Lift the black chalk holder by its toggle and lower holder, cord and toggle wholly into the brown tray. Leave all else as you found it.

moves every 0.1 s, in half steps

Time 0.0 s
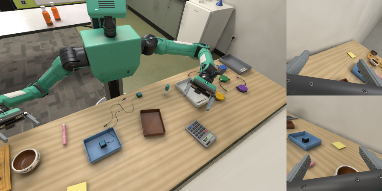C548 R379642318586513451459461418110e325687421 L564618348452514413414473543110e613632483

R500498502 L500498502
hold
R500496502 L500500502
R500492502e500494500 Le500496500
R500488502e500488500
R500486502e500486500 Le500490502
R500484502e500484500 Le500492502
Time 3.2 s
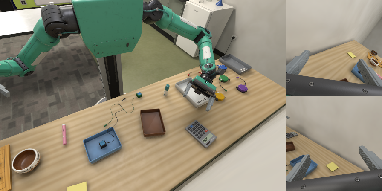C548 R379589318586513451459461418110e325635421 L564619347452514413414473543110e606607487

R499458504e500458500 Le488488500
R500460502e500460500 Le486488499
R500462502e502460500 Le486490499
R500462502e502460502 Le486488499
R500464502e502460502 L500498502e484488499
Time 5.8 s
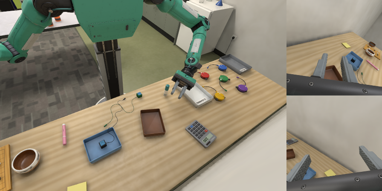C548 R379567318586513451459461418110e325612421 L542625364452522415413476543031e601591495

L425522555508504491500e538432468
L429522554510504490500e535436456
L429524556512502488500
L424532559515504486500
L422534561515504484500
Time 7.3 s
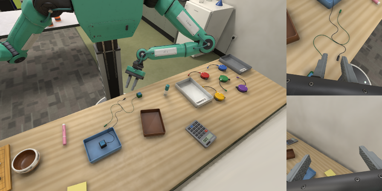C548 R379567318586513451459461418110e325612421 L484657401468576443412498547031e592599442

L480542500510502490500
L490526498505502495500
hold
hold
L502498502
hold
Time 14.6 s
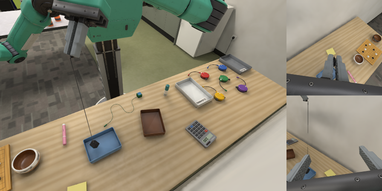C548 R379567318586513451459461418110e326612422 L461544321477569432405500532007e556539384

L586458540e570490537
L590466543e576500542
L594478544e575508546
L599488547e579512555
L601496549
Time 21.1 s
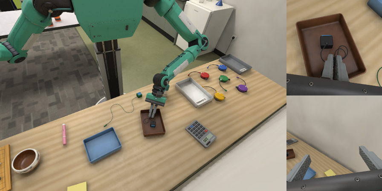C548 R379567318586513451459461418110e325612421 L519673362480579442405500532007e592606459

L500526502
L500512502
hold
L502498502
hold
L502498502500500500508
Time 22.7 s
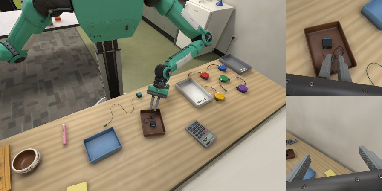C548 R379567317586513451459461418110e326612421 L521657367480578440405500532015e597601462

L517422550
L517432552496500501500
L516450546496500501500
L511466537
R500498502 L506484521
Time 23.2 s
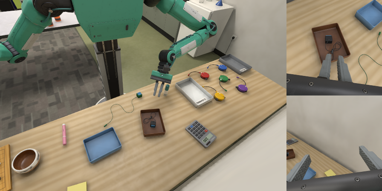C548 R379567318586513451459461418110e325612421 L524643378479576438405500532015e603590474

hold
hold
hold
hold
hold
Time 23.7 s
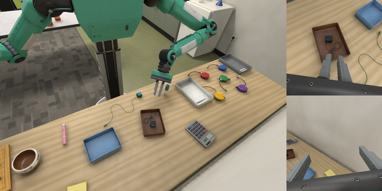C548 R379567318586513451459461418110e325612421 L525643378479576438405500532015e604590475

hold
hold
hold
L502498502
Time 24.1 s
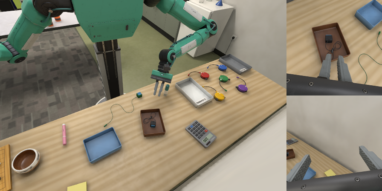C548 R379567318586513451459461418110e325612421 L525643378479576438405500532015e604590475

done
